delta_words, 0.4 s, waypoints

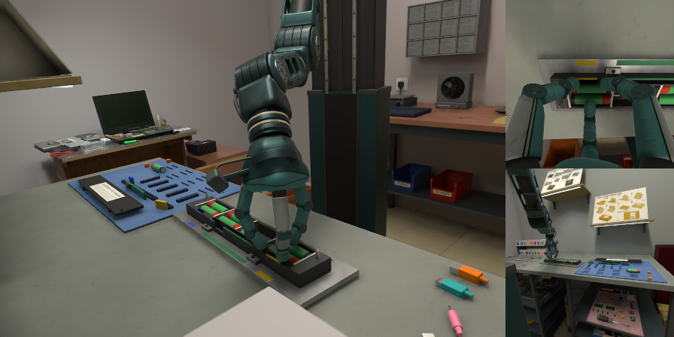R 17 260 472, 0 100 0, -10 0 100, 36, tips 0 -26 152, 23 13 152, -23 13 152. Base. Camera 1161, -2 29 96, 100 8 0

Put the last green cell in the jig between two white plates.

R left 10 up 21 away 16 open 16t500492500i507504500m493504500 B500500500
